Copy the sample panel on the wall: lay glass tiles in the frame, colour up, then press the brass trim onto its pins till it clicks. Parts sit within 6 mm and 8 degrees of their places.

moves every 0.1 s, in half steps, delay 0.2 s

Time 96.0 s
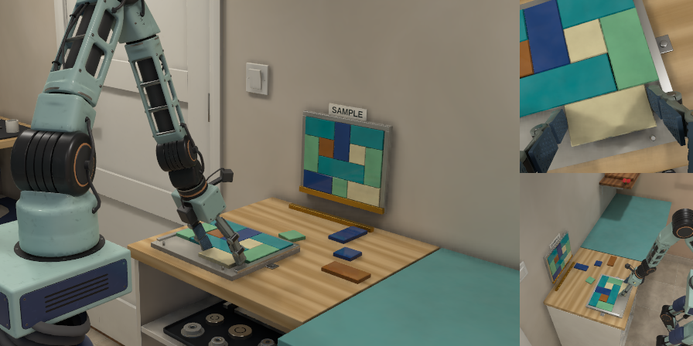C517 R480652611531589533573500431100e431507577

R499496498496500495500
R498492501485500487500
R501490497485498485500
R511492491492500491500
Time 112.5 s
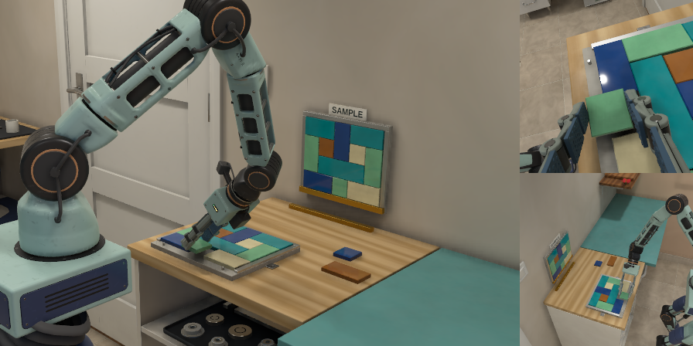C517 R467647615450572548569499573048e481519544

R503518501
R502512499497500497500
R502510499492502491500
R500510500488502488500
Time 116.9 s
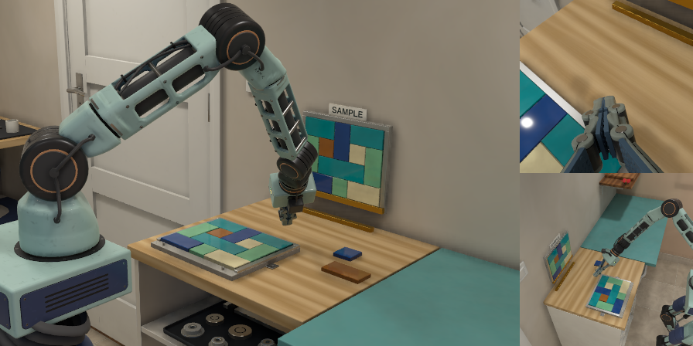C517 R520644644499571570599490511000e487528545

R597500547502538505500
R594504546502536505500
R592510545502536504500
R586518541502536504500
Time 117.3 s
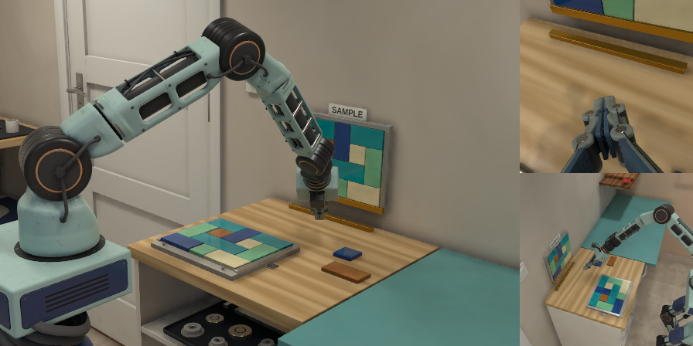C517 R541644654514571569599495484000e487534557

R577522536502534504500
R558518527502526504500
R536512517501516502500
R517506508
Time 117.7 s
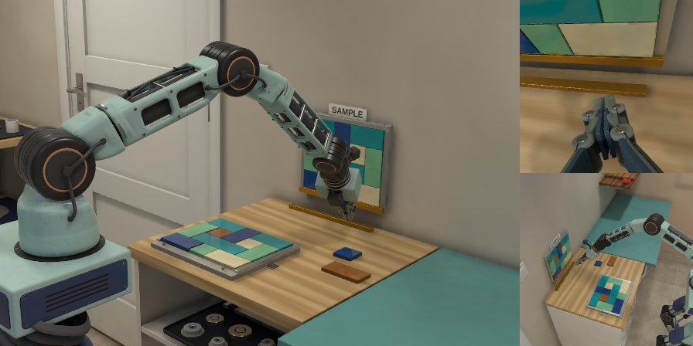C517 R559647663528571565592500460000e485545571

R503502503501504497500
R500500500
hold
hold
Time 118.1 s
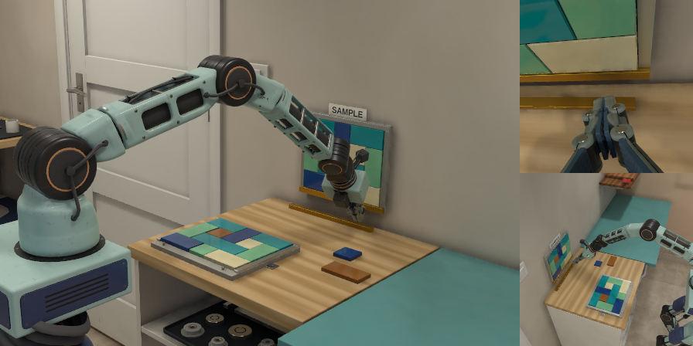C517 R564649665532571563589501454000e483550575

hold
R515512520
R525524537
R516530532
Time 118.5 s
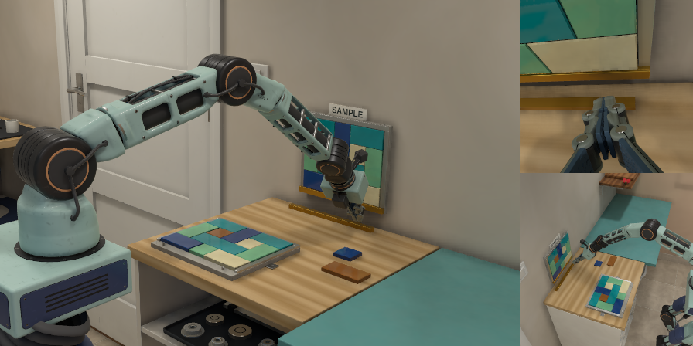C517 R564649666533570563588500453000e484550575

R506520513500500500500
R497512497
R489512490
R474512476
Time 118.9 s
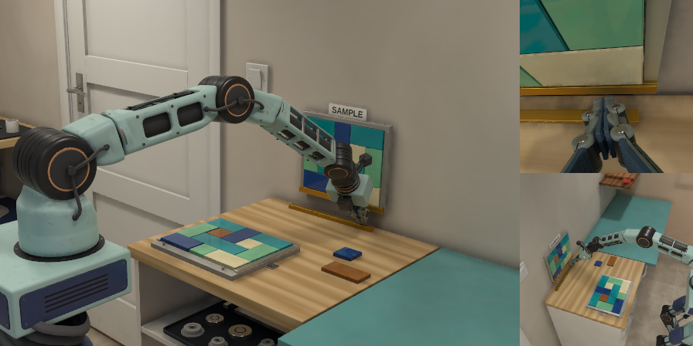C517 R567652671533570563589500454000e483560580

R461512467
R453512462e518450453
R449512463e526458440
R445512465
